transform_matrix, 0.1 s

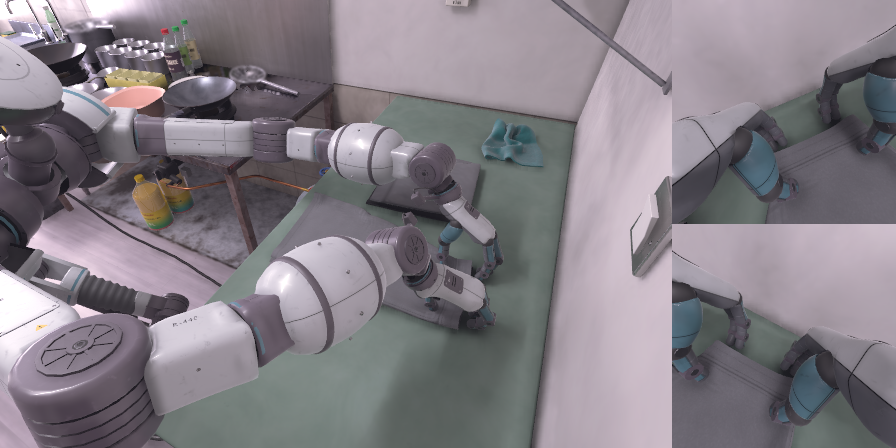R 986 -138 24, 9 19 -98, 94 -33 2, 60, tips 21 18 153, 30 98 155, 5 99 155. L 1032 -19 23, -8 -19 -98, -91 42 -1, 61, tips 21 -17 153, 29 -98 154, 6 -99 154. Base. Camera 785 -590 697, -6 73 -68, 100 3 -5
right matrix: 0.323 0.943 0.086 0.986 0.924 -0.334 0.189 -0.138 0.207 0.018 -0.978 0.024; gripper: 0.060; thumb: 0.021 0.018 0.153; index: 0.030 0.098 0.155; middle: 0.005 0.099 0.155
left matrix: -0.414 -0.907 -0.079 1.032 -0.886 0.422 -0.193 -0.019 0.208 -0.010 -0.978 0.023; gripper: 0.061; thumb: 0.021 -0.017 0.153; index: 0.029 -0.098 0.154; middle: 0.006 -0.099 0.154
base: 0.000 0.000 0.000

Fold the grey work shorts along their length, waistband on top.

right matrix: 0.320 0.946 0.058 0.987 0.925 -0.325 0.196 -0.137 0.204 -0.009 -0.979 0.020; gripper: 0.061; thumb: 0.021 0.018 0.154; index: 0.030 0.097 0.155; middle: 0.005 0.097 0.155
left matrix: -0.414 -0.902 -0.121 1.032 -0.886 0.430 -0.176 -0.019 0.211 0.034 -0.977 0.017; thumb: 0.021 -0.018 0.153; index: 0.029 -0.097 0.154; middle: 0.006 -0.098 0.154
